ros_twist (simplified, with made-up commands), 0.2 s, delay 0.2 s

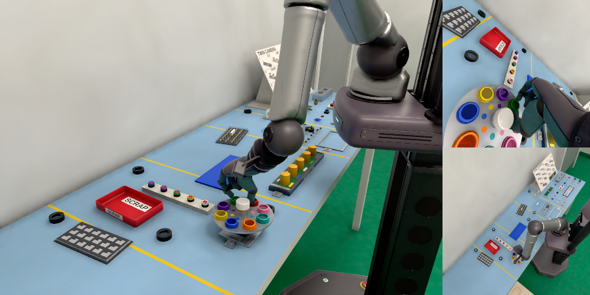R 380 235 55, -2 -11 -99, 84 -54 4, 11, tips 16 29 106, 18 64 108, 6 45 63, -10 43 56, -22 42 51. Base. Camera 278 955 517, 18 -90 -41, -98 -19 0

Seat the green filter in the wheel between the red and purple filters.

twist: {linear: {x: 0.000, y: 0.000, z: 0.000}, angular: {x: 0.00, y: 0.00, z: 0.00}}
gripper: {position: 0.000}
thumb: {thumb_x: 0.000, thumb_y: 0.000, thumb_z: 0.000}
index: {index_x: 0.000, index_y: 0.000, index_z: 0.000}
middle: {middle_x: 0.000, middle_y: 0.000, middle_z: 0.000}
ring: {ring_x: 0.000, ring_y: 0.000, ring_z: 0.000}
little: {little_x: 0.000, little_y: 0.000, little_z: 0.000}
cmd_vel: {linear: {x: 0.000, y: 0.000}, angular: {z: 0.00}}
